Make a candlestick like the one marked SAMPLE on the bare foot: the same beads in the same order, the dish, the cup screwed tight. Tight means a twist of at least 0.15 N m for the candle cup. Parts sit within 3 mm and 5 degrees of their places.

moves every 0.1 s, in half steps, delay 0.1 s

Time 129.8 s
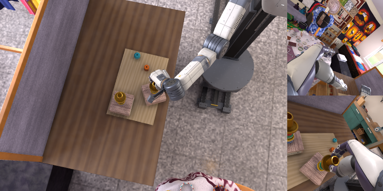C575 R517803350500600501449500586022t514528624i524566625m505564625r490543556l478542551e585775387 L653713313402520494494502600096t515512623i521394624m504394625r487393622l472396602e733779359

R497500497500462500500t501495500i500505500m500506500
R499500497500444500500t501495500i500506500m500506500r500498504l500500503
R500502500500420500500t501497500i500503500m501506500r500499504l501498505
R501500503500400500500m501502500r500498507l500499503
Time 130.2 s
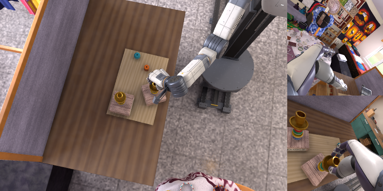C575 R516803349500600500430500571031t515523625i524570625m505569625r490542557l478542552e587781391 L652714313402520494494502600096t515512623i521394624m504394625r487393622l472396602e733779359

R501500503500390500500i500499500l501498504
R499500502500388500500m500499500r500499505l500499504
R497502501500384500500t500501500m500499500r500500502e476546579
R500502500500386500500r500500502l500500502
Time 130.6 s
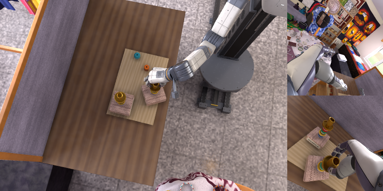C575 R517803349500600501400500495034t515522624i524571625m506571625r490540565l478539558e587796408 L653713313402520494494502600096t515512623i521394624m504394625r487393622l472396602e733779359

R500500500500388500500
R500500500498386499500
R497500501499388497500
R497500501499386497500
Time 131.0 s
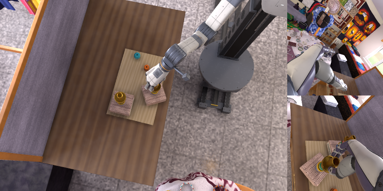C575 R517803349499600501434500425033t515523624i524571625m506571625r490540566l478539559e577798420 L653713313402520494494502600096t515512623i521394624m504394625r487393622l472396602e733779359

R497500501499386497500
R497502501499388497500
R497500501499388497500
R500500500501386498500e440422472
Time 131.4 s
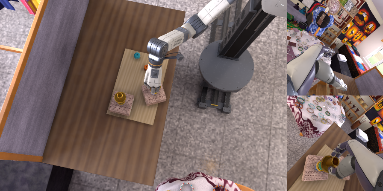C575 R517804349499600501498501400033t515523624i524571625m506571625r490540566l478539559e566791423 L653713313402520494494502600096t515512623i521394624m504394625r487393622l472396602e733779359

R500500500501386498500
R500500500501390496500
R497498501501408498500
R497498501499430497500
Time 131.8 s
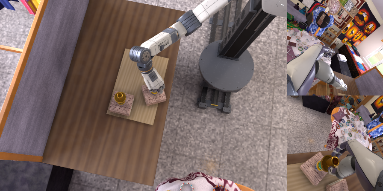C575 R517804349499600501576501434033t515523624i524571625m506571625r490540566l478539559e553769413 L653714313402520494494502600096t515512623i521394624m504394625r487393622l472396602e733779359

R499498502498460499500
R499498502500486500500
hold
R500500500
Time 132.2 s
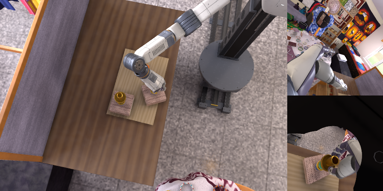C575 R516803349500600500589500455033t515523624i524571625m506571625r490540566l478539559e552763410 L653714313402520494494502600096t515512623i521394624m504394625r487393622l472396602e733779359

hold
R501500498500502500500t500505500i500495500m500495500
R502500501500506500500
R501500503500512500500t500505500i500495500m500494500
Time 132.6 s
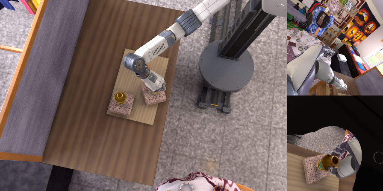C575 R516803349500600500589500454028t515525625i524568626m506568626r490540566l478539559e552764410 L653714313402520494494502600096t515512623i521394624m504394625r487393622l472396602e733779359

R501500503500518500500t500500499i500494500m500494500
R502500501500530500500i500499500m500494500
R502500501500546500500t501508498i499497499m500497498r500500499
R500500500500568500500t502517496i499494498m499495497r500500497l501500498
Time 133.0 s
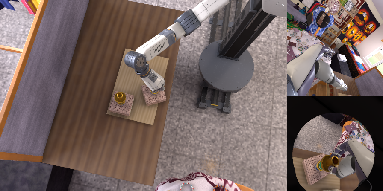C575 R517803349500600500582500443024t515525624i524565626m507564626r490540566l478539559e553768413 L653714313402520494494502600096t515512623i521394624m504394625r487393622l472396602e733779359

R500500500500590500500t502523494i498491497m499492495e537584545
R500500500498606499500r500500497l501500497
R501500498498614499500m500490496r500500497
R501500498500614500500r500500497l500500498e562570518
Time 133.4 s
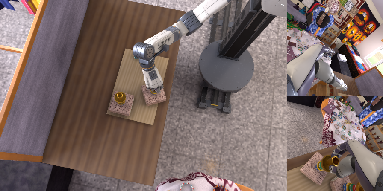C575 R517803350500600500528500404021t515528624i523564625m506565625r490540563l479539557e562788424 L652713313402520494494502600096t515512623i521394624m504394625r487393622l472396602e733779359

R501500498500614500500r500500497l500500498
R501500498500614500500r500500497l500501498
R501500498500614500500e565532472
R501500498502614501500r500501498l500501498
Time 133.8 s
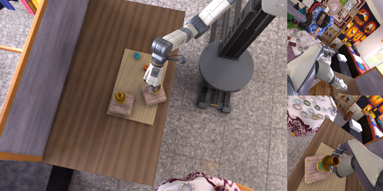C575 R517803350501600500459500409021t514528624i523564625m506565625r490540560l479540554e572796424 L653714313402520494494502600096t515512623i521394624m504394625r487393622l472396602e733779358

R501498498502612501500
R501498498502612501500
R501500498502614501500t502519494r499501498l500501498
R501498498502614501500
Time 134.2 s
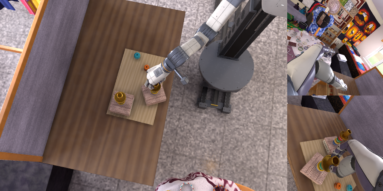C575 R517803350501600499403501475021t514528624i523564625m506565625r490541558l479541552e585797410 L653714313402520494494502600096t515512623i521394624m504394625r487393622l472396602e733779359

R500500500500496500500
Rr500502499
hold
hold
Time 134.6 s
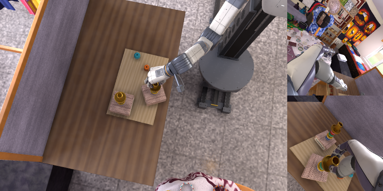C575 R517803350501600499401500485021t515528624i523564625m506565625r490542556l478542551e586797410 L653714312402520494494501600096t515512623i521394624m504394625r487393622l472396602e733779359

hold
R500500500504514501500
R500500500504528501500t501528490i498487496m499486494
R500500500502536501500t502532488i498485495m499484493e501486479
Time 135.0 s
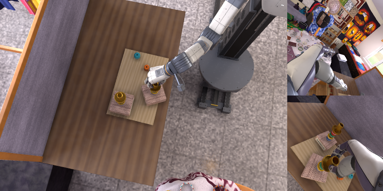C575 R517803350500600500401500490021t516528624i523564625m506564625r490543556l478542551e587796408 L653714313402520494494502600096t515512623i521394624m504394625r487393622l472396602e733779359

R500500500502534501500t502533487i498484495
R499500502502522501500
hold
R499500502
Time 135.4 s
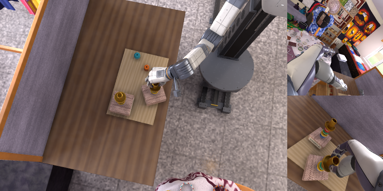C575 R517803350500600501400500508020t515529624i524564625m505565625r490543556l478542551e587795405 L653714313402520494494502600096t515512623i521394624m504394625r487393622l472396602e733779359

hold
hold
R499500502500504500500t502529489i498486495m500485493
R499500502500508500500t502526491i498488496m500486494
R500498500500516500500t501524491i498489496m500487494
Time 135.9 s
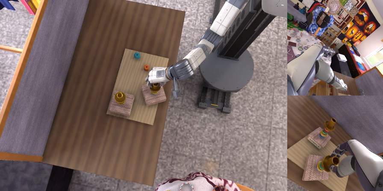C575 R517803350500600500401500511020t515529624i524563625m506565625r490543556l478542551e587794405 L653714313402520494494502600096t515512623i521394624m504394625r487393622l472396602e733779359

R500498500500524500500t501523493m500488495
R500498500500538500500t501522493i498490497
R500498500500550500500t502521493
R502498501500558500500i498491497m499489495
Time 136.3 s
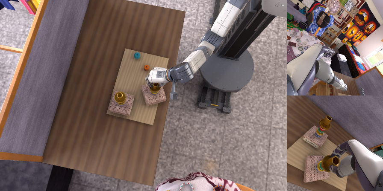C575 R517803350500600500404500527021t514528624i524563625m506565625r490543556l478542551e587792401 L653714313402520494494502600096t515512623i521394624m504394625r487393622l472396602e733779359

R502498501500560500500
R500498500500562500500
R499498502500560500500t502520494
R501498503500560500500
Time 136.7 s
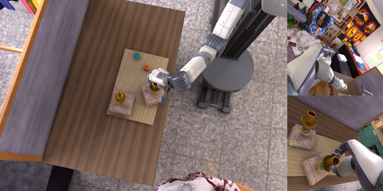C575 R517803349500600500423500564021t514529624i524564625m506565625r490543556l478542551e587784393 L652714313402520494494502600096t515512623i521394624m504394625r487393622l472396602e733779359

R502498501500556500500m500489496
R502498501500536500500
Rt501520494
hold
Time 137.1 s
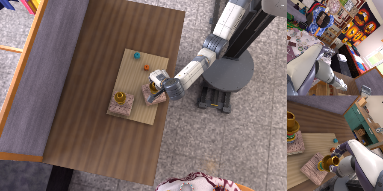C575 R517803350500600500451500587021t514528624i524564625m506565625r490543556l478542551e584774387 L652714313402520494494502600096t515512623i521394624m504394625r487393622l472396602e733779359

hold
R502498501501496498500t501510498i499495499m500494498
R502498501501492498500t501500500i500499500m500499500
R502498501500484500500t500498500i500502500m500502500
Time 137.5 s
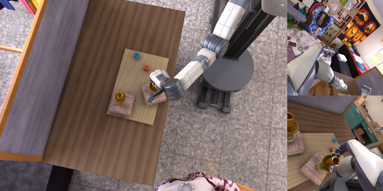C575 R517803350501600500450500586022t515527625i524564626m506565626r490543556l478542551e584774387 L652714313402520494494502600096t515512623i521394624m504394625r487393622l472396602e733779359

R502498501500476500500t500496500i500504500m500504500
R500500500500462500500t499495500i500506500m500506500r500499502l500499501
R500500500500444500500i500505500m500504500r500496503l501498505
R500502500500420500500t500499500r500498506l500499504
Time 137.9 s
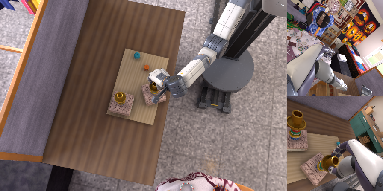C575 R517803350501600500429501571033t514522625i524570626m506571626r490541557l478540552e587781391 L653714313402520494494502600096t515512623i521394624m504394625r487393622l472396602e733779359

R500500500500400500500r500499504l501498504
R499500502500388500500r500500503l500499504e498570578
R499500502499388502500i500499500r500500502l501499504
R499500502499388502500r500500502
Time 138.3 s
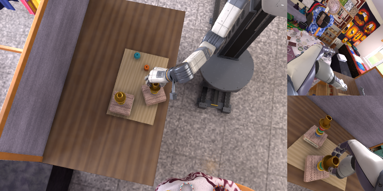C575 R517803350500600501400500504033t515523625i524571625m506571626r490540562l478539558e587795405 L653714313402520494494502600096t515512623i521394624m504394625r487393622l472396602e733779359

R500500500500386500500r500500502
R500500500499388497500r500500502l500500501
R498500499499386497500r500500502
R497500501498386499500r500500502
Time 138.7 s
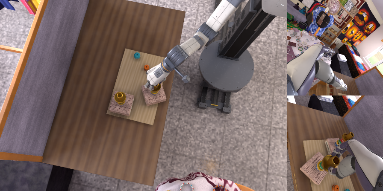C575 R517803350500600502427501431033t515523625i524570625m506571626r490540565l479539559e580798418 L653714313402520494494502600096t515512623i521394624m504394625r487393622l472396602e733779359

R497500501498386499500
R497502501499388497500
R497500501499388497500
R498500499499386497500
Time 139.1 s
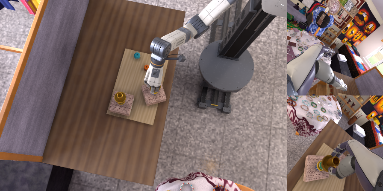C575 R517803350498600501489501401033t515523625i524570625m506571626r490540566l479539560e570794424 L653713313402520494494502600096t515512623i521394624m504394625r487393622l472396602e733779359

R498500499499386497500e440424472
R497498501501386496500
R500498500501392496500
R499498502501408498500
